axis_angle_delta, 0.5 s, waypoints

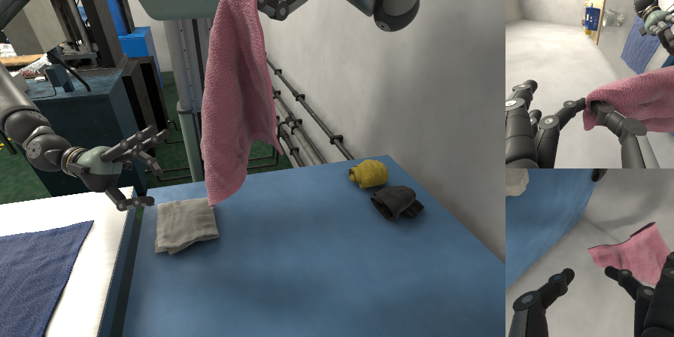R 502 -124 1050, 48 87 -13, -48 38 79, 42, tips 0 -31 145, 23 101 130, 0 29 147, -23 103 129. L 544 66 1362, 31 -93 -21, -6 20 -98, 1, tips 0 9 145, 23 -78 145, 0 -9 148, -23 -77 145. Base. Camera 904 4 1378, -77 14 -62, 19 98 -2

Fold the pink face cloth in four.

right position: -0.9 0.4 0.4; rotation: 0.72 0.61 -0.33 20.9; gripper: 4.2; thumb: 0.0 0.0 0.0; index: 0.0 0.2 -0.2; middle: 0.0 0.0 0.0; ring: 0.0 -0.1 0.1
left position: 0.0 0.0 1.3; gripper: 0.0; thumb: 0.0 -2.5 -1.4; index: 0.0 -0.1 0.0; middle: 0.0 4.0 -2.6; ring: 0.0 -0.1 0.0
base: 0.0 0.0 0.0
